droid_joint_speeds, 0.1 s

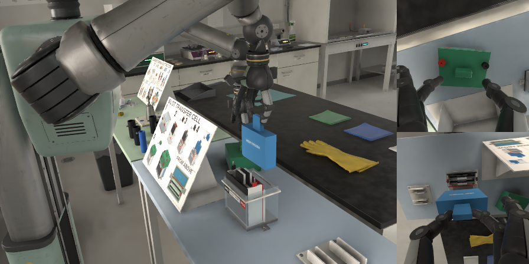R joints 119 -2 -110 87 -71 30 73, 500 69 317, 0 0 -100, -28 96 0, 31, tips 0 -26 144, 23 79 145, 0 22 146, -23 78 145. L joints 106 53 -128 91 -64 9 -147, 540 396 141, 0 -2 -100, -7 -100 2, 74, tips 0 47 145, 23 -100 131, 0 -45 146, -23 -101 130. Torso joints 811. Base. Camera 232 -805 643, 10 92 -37, 99 -14 -7

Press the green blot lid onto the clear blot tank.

[-0.01, -0.01, 0.00, -0.03, -0.01, 0.00, 0.03, 0.87, 0.000, 0.000, 0.000, 0.000, 0.000, 0.000, 0.000, 0.000, 0.000, 0.000, 0.000, 0.000, 0.00, 0.00, 0.00, 0.00, 0.00, 0.00, 0.00, 0.40, 0.000, 0.000, 0.000, 0.000, 0.000, 0.000, 0.000, 0.000, 0.000, 0.000, 0.000, 0.000, 0.000, 0.000, 0.000, 0.00]
